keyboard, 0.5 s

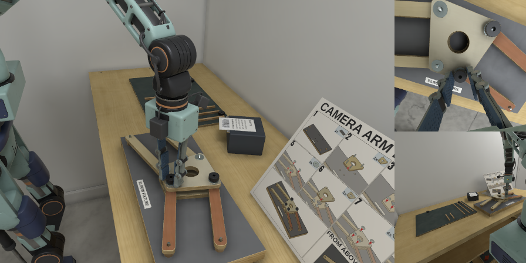R -38 443 511, -1 100 0, 83 1 -56, 30. Base. Camera 541, 3 53 85, 100 -5 0

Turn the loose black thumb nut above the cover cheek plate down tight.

> q56
